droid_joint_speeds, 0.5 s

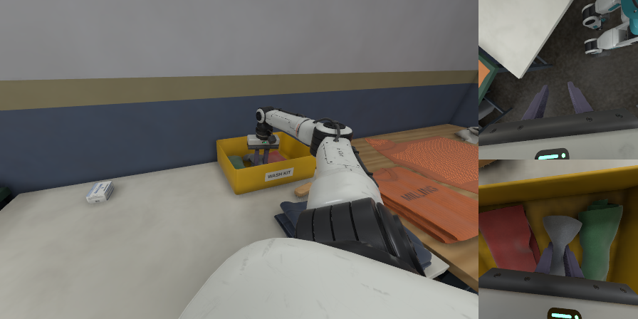R joints -35 90 35 52 89 -84 -157, 310 -770 26, 6 -8 -100, 87 49 2, 25. L joints 96 72 -58 118 108 -112 -39, 365 315 221, 15 -10 -98, -99 -1 -15, 51. Torso joints 284. Base. Head -66 29. Camera 107 -83 461, 36 -80 -48, -91 -41 0

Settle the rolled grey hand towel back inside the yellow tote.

[0.10, -0.07, 0.11, 0.08, -0.17, -0.16, -0.08, 0.77, 0.00, 0.00, 0.00, 0.00, 0.00, 0.00, 0.00, 0.60, 0.000, 0.000, 0.000, 0.000, 0.00, 0.00]
